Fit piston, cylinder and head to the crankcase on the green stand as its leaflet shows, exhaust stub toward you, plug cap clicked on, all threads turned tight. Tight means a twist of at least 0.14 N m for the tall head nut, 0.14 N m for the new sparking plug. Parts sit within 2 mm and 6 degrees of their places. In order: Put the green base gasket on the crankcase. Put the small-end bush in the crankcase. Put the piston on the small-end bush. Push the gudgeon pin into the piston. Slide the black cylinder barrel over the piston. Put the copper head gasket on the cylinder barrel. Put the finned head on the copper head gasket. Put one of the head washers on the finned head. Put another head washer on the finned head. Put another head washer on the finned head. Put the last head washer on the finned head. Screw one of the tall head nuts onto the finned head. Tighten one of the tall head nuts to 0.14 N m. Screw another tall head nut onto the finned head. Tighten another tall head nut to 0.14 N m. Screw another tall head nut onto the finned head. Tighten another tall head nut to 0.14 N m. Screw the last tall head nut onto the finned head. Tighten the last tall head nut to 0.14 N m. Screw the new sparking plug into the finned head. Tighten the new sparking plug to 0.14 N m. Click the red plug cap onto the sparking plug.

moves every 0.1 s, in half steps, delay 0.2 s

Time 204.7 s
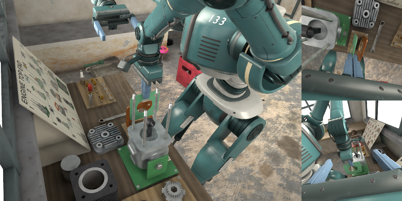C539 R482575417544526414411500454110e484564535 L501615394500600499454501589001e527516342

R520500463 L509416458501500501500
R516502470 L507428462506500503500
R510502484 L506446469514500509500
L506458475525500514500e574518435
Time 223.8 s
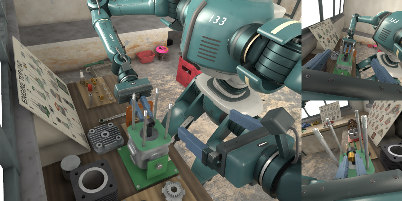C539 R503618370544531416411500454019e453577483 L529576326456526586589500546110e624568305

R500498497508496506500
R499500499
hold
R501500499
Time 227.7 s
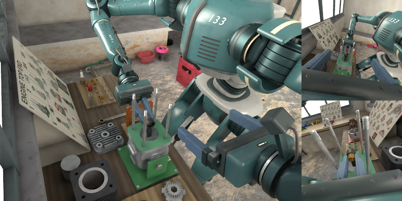C539 R504618368545531416412500453019e453577480 L529576326456526586589500546110e624568305

R503498500476500487500
R503500500476500487500e554596531
R501500501477500489500
R501500501484500493500
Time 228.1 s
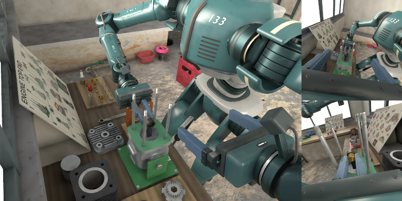C539 R504618368546514412411500454019e460598489 L529576326456526586589500546110e624568305

hold
R501502499501500501500
R501500499506498503500
R503500497507500504500
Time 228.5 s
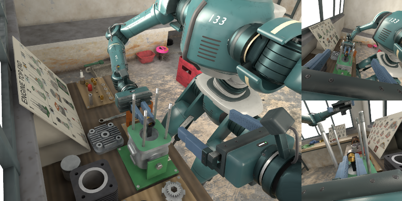C539 R504618368546501411411499454019e468609491 L529576326456526586589500546110e624568306

R503500497506500503500
hold
hold
R501500499500500500510
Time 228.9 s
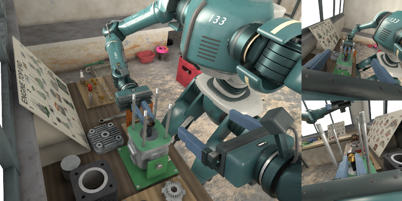C539 R504618368546506411411499454019e465605490 L529576326456526586589500546110e624568306

R503500500500500500505
hold
R499500501
R491498511496500499500
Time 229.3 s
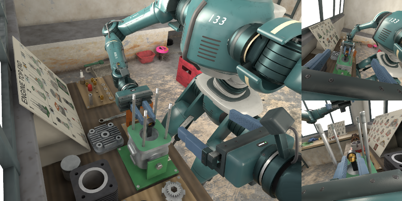C539 R505618368546506411411499454028e465605490 L529576326456526586589500546110e624568306

R487498518493500496500
R491500514493500496500
R496500504
L500500500
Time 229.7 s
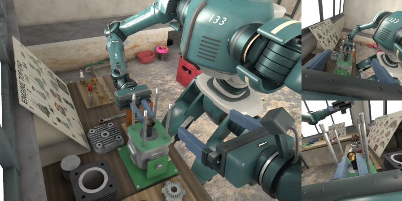C539 R504617370546503411411499454024e467607493 L529576326456526586589500546110e624568305

hold
R500498500500500500488
hold
hold
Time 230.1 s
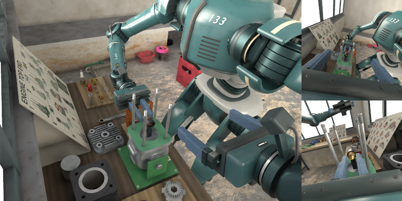C539 R503617371546501411411499454024e469608494 L529576326456526586589500546110e624568305

hold
R501500499
R504500493
R507500487
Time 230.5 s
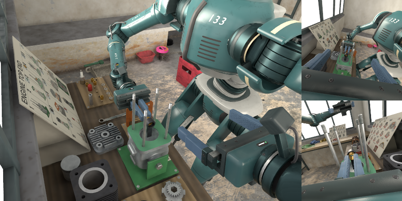C539 R503617371546501411411499454012e468608494 L529576326456526586589500546110e624568306

R509502486
R507502487
R504500493
hold
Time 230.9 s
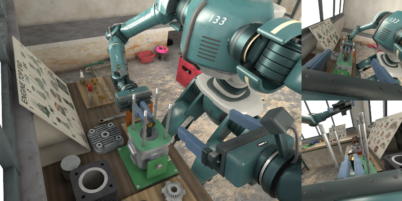C539 R505617368546501411411499454012e468609492 L529576326456526586589500546110e624568306

hold
R491500517
R482500535
R473500547501500501500
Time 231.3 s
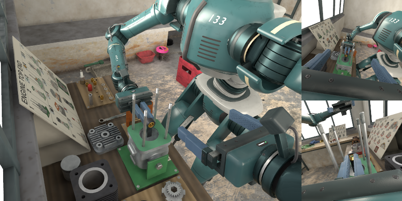C539 R505617368546501411411499454012e468609491 L529576326456526586589500546110e624568306

R469500548506500503500
R467500535516500507500
R465498515525500514540
R462498496530500518540
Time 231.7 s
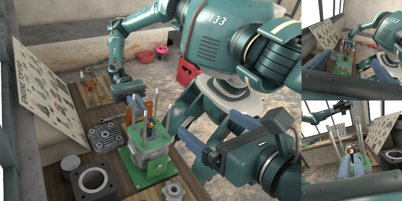C539 R499617378546505411411500454012e469605500 L529576326456526586589500546110e624568306

R462498484530500518540
R462498479532502518540
R465498476532502518536
R463498474532500518500e478368424 Le500500500
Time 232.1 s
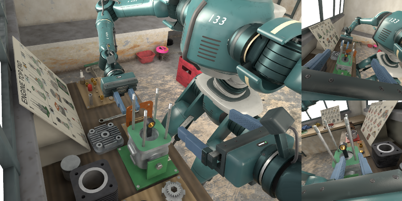C539 R490617377543530415411498454039e458584497 L529576326456526586589500546110e624568306

R463500474532500518500e492372421
R463500474531502520500e507378417
R466500474531502520500e519394417
R466498474532500518500e527408419
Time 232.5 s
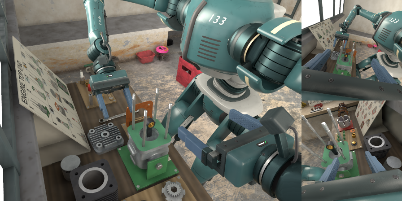C539 R482617372537556426411498454070e452556481 L529576326456526586589500546110e624568306

R465498476532500518500e536418417
R463500474531502520500
R465502473531502520500
R466502474532502518500
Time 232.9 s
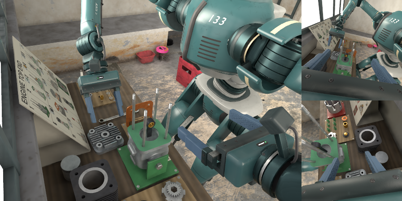C539 R474617366526577442411496455070e457535463 L529576326456526586589500546110e624568305

R466502474532500518500
R466506474531500520500e534496429
R466506474530502518500e524514436
R466508474531502517500e520526438
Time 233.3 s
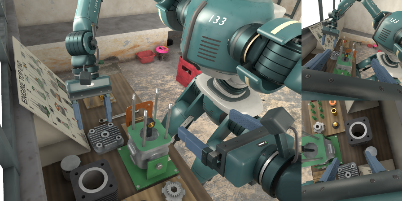C539 R466617361514592463411495454070e467526446 L529576326456526586589500546110e624568305

R466512474531500520500e517538438
R466518477531500520500e517550438
R469522477530502518500e520560438
R473530482524502516500e517564443
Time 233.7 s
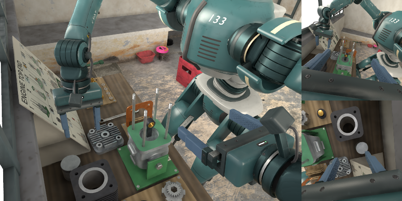C539 R459619355501599486412494454070e471532432 L529576326456526586589500546110e624568305

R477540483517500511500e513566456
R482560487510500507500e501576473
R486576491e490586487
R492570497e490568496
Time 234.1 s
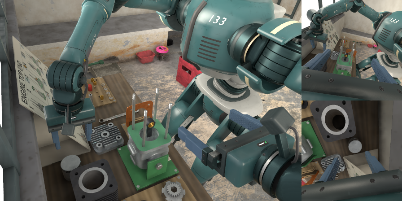C539 R453627351491600503412493454070e474546420 L529576326456526586589500546110e624568306

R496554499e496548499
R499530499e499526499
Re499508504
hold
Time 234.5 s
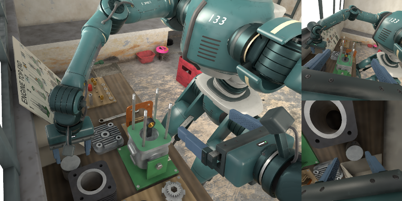C539 R451640351491599504412493454070e473561418 L529576326456526586589500546110e624568306

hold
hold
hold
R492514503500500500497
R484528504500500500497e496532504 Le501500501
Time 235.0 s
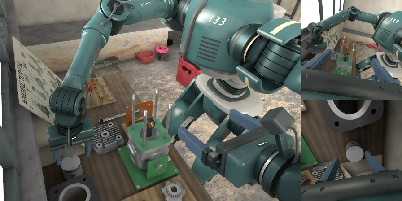C539 R451641351490599503412493454070e473562418 L529576326456526586589500546110e624569305

R487534504
R490532504
R496528501
R497524500
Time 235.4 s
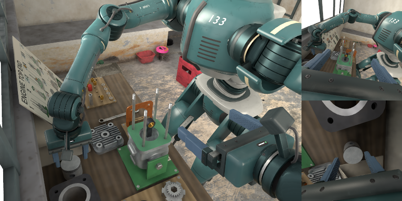C539 R449646351491600503412493454067e473568418 L529576326456526586589500546110e624568306

R500516500
hold
R500500500
R500500500500500500483
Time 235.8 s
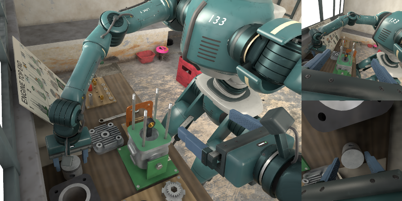C539 R448651352490599503412493454067e474571418 L529576326456526586589500546110e624568305

hold
hold
hold
hold
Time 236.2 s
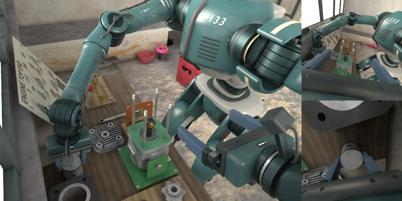C539 R448651352490599503412493454057e474571418 L529576326456526586589500546110e624568305

hold
R508486497
R516470490
R513444487
R513424490500498500500
R511408497500494500500
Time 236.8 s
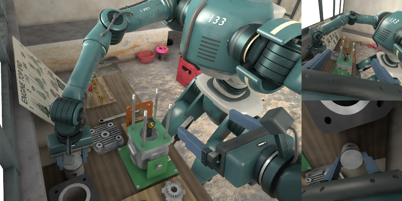C539 R450648351490599503412493454057e473569418 L529576326456526586589500546110e624568305

R517400503500492500500
R527400507500492500500
R537406511501492499500
R545410514501492499500
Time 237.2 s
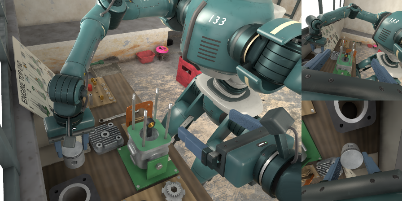C539 R453629350490599503414492450056e472556420 L529576326456526586589500546110e624568305

R552414516499492499500
R558418519499490499500
R561418519500492500500
R565422520501492499500
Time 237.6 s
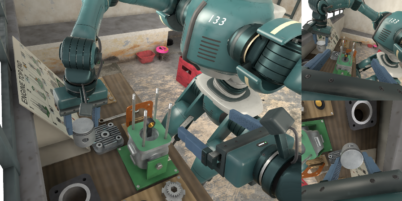C539 R463609353490599502417493445056e471542426 L529576326456526586589500546110e624568305

R568424520501492499500
R571430523500492500500
R575432524500492500500
R578440524
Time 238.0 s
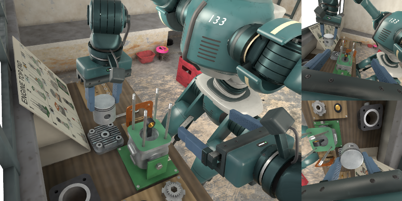C539 R477592357490599501421493439056e473530431 L529576326456526586589500546110e624568305

R582450526501498499500
R582478526
R576510523
R548542514
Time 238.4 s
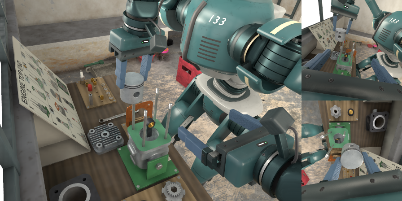C539 R495579363490599501423493436056e478521434 L529576326456526586589500546110e624568305

R518562504
R504570501
R500568500
R500558500e493516490
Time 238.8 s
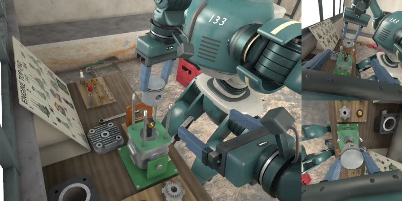C539 R506586366490599501423493436057e479521432 L529576326456526586589500546110e624568305

R500542503e496510493
R499522501e497506497
Re500502500
hold
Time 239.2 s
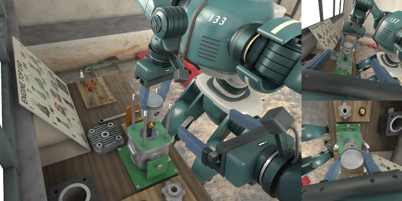C539 R506599366490599501423493436056e477525429 L529576326456526586589500546110e624568306

hold
R500512503500502500500
R500526503
R500530503500502500500
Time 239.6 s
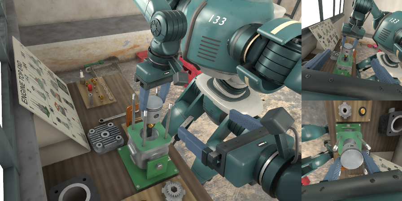C539 R506600366490599501423493436056e477525429 L529576326456526586589500546110e624568306

R499528501
R497538503
R494550503
R492560506
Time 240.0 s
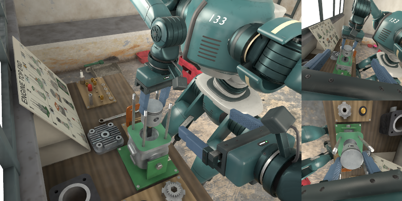C539 R506604366490599501422492438056e477527428 L530576326456526586589500546110e624568306

R494546503
R499516504
hold
hold
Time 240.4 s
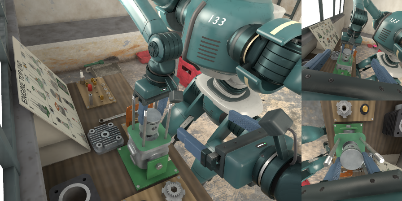C539 R505613366490600501422493438056e476531426 L529576326456526586589500546110e624568305

hold
R499498501499502490500
R499498501496502482500
R499500499496500484500
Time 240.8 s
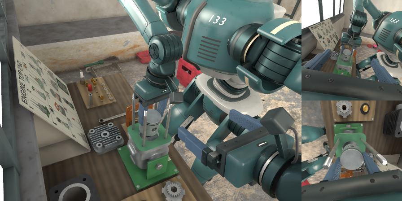C539 R505613366490599501422493438056e476531426 L529576326456526586589500546110e624568305

R501502499
hold
R500500500
hold
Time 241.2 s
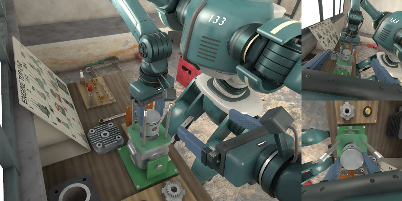C539 R505614366500600498421499438056e472534429 L529576326456526586589500546110e624568306

hold
R500500500500502500510
hold
hold
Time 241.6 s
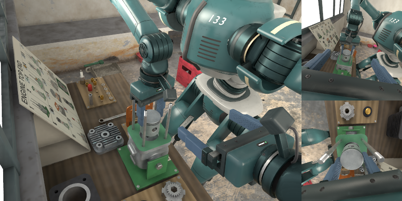C539 R505614366500600498421499438056e472534429 L529576326456526586589500546110e624568306

hold
hold
hold
R499498499
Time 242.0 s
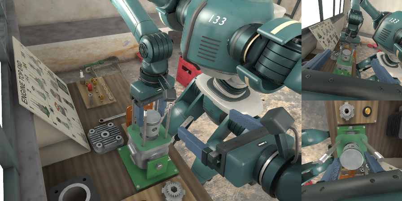C539 R505614366500600498421499439066e472534429 L529576326456526586589500546110e624568306

R499482499
R500462500
R499436501
R494420503501500501500
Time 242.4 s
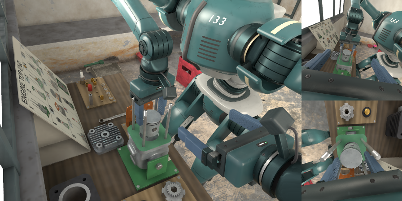C539 R505611366500600498421499439066e472533430 L529576326456526586589500546110e624568306

R484418516504502504500e508458528
R470430532508506506462e504460535
R449464554513508507500e489476545
R432504571514510509500e477490551
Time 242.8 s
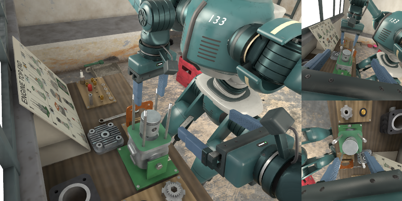C539 R503594369498600500420498440066e473526434 L529576326456526586589500546110e624568305

R425526578516510510500
R429532576516510510500
R432538576517512509500
R432542573517512509500
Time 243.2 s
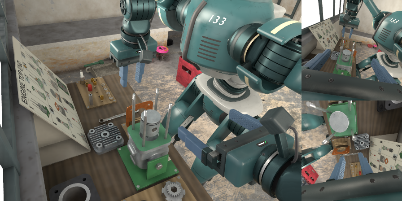C539 R489595384492599511416499446032e469523446 L529576326456526586589500546110e624568306

R433546572514510509500
R435548571513508507500e482512538
R436550569510504504500
R439552566
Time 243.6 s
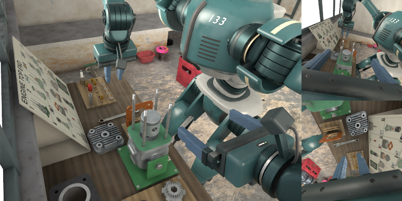C539 R474605401488597523412500453028e464526455 L529576326456526586589500546110e624568306

R440556565
R442558563
R446564559
R449570556e480554554
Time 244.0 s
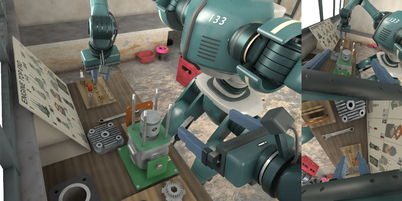C539 R460617416487596526411500454028e459531467 L529576326456526586589500546110e624568306

R453572549e479570552
R462574541e482574544
R476564527e489556525
R487550516e493546516
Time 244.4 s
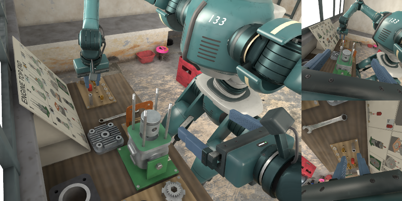C539 R449632428487596526411501454028e455543479 L529576326456526586589500546110e624568306

R496526507e496530510
Re499508504
hold
hold
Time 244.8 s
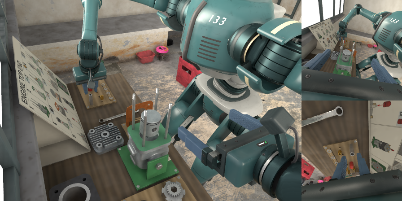C539 R447641431487596526411500454028e453554483 L529576326456526586589500546110e624568306

hold
hold
hold
hold
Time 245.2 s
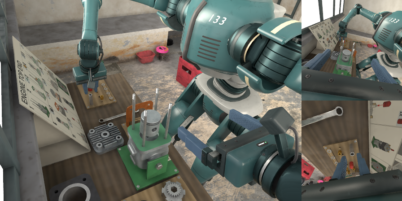C539 R447641431487596526411500454028e453554483 L529576326456526586589500546110e624568306

hold
hold
R497518503
R494534508
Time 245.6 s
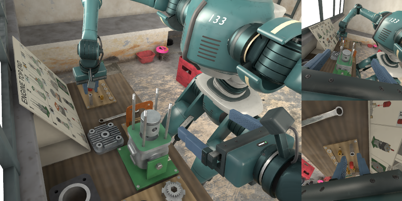C539 R447641431487596526411500454028e453554483 L529576326456526586589500546110e624568306

R493538510
R494532508
R497520506
hold
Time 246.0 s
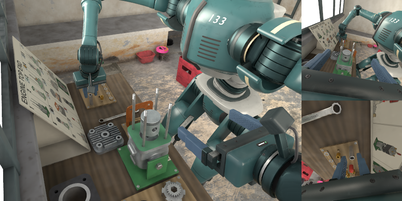C539 R446648432487596526411501454028e452557483 L529576326456526586589500546110e624568306

hold
R500500500499500501482
hold
hold
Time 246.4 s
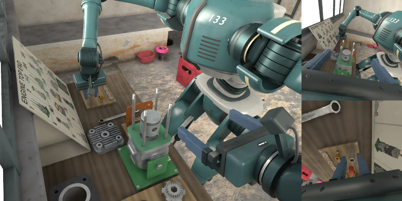C539 R445649433487596526411500454028e452558483 L529576326456526586589500546110e624568306

hold
hold
hold
hold
